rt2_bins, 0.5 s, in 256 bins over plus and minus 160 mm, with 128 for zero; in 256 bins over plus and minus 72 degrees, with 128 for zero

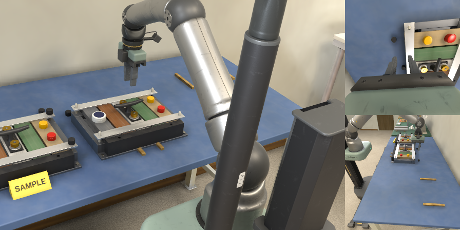R 674 -75 887, -1 0 -100, -100 0 1, 31. Base. Camera -492 622 1592, 68 -52 -52, -55 -83 11

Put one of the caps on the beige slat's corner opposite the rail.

0 148 98 82 128 128 128 184 128 128 128
